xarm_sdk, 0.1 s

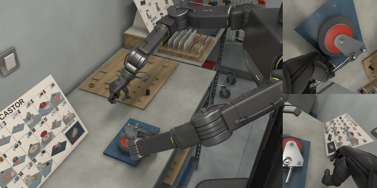R 626 -82 141, 0 0 -100, 90 43 0, 15, tips 14 20 91, 14 59 91, 5 36 62, -9 34 56, -18 33 50. L 493 40 64, -41 -91 -2, 1 -3 100, 0, tips 13 -35 104, 20 -47 105, 6 -48 105, -8 -34 49, -18 -34 44. Base. Camera 580 904 938, -4 -79 -61, -100 5 0
right.set_servo_cartesian([625.6, -82.1, 141.1, 179.9, 0.0, 115.5])
right.set_gripper_position(158)
right.move_thumb(14.2, 19.9, 90.7)
right.move_index(14.0, 58.7, 91.5)
right.move_middle(5.1, 36.2, 62.0)
right.move_ring(-8.8, 33.5, 55.5)
right.move_little(-18.1, 32.6, 49.9)
left.set_servo_cartesian([492.5, 40.4, 63.6, 91.3, 1.1, -24.3])
left.set_gripper_position(5)
left.move_thumb(12.6, -34.6, 103.9)
left.move_index(19.7, -47.4, 105.4)
left.move_middle(5.8, -47.9, 104.7)
left.move_ring(-8.4, -34.2, 48.8)
left.move_little(-18.2, -33.8, 43.9)
base.move(0.0, 0.0, 0.0)

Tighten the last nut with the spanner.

right.set_servo_cartesian([625.5, -82.0, 141.2, 179.9, 0.0, 115.5])
right.set_gripper_position(159)
right.move_thumb(13.4, 20.1, 90.5)
right.move_index(14.0, 58.9, 91.5)
right.move_middle(5.2, 36.2, 62.1)
right.move_ring(-8.8, 33.6, 55.5)
right.move_little(-17.9, 32.6, 50.0)
left.set_servo_cartesian([486.8, 46.0, 66.7, 91.4, 1.1, -24.3])
left.set_gripper_position(6)
left.move_thumb(13.4, -41.7, 101.4)
left.move_index(18.7, -42.4, 103.4)
left.move_middle(5.0, -44.0, 103.1)
left.move_ring(-8.5, -34.5, 48.5)
left.move_little(-17.9, -34.0, 43.5)
base.move(0.0, 0.1, 0.0)
